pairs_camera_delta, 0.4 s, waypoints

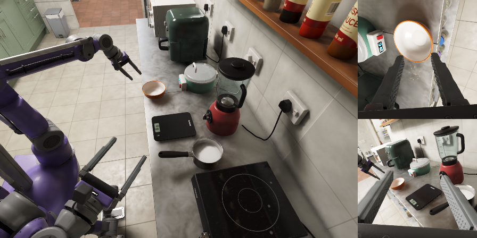R -133 83 495, 38 -64 67, 85 53 2, 80. L -232 -233 1013, 41 41 82, -84 51 17, 45. Camera 1658, 1 -67 -74

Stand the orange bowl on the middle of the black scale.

L: position x=-6 y=+16 z=+77 rotation rx=+20.7 ry=+6.8 rz=+20.7
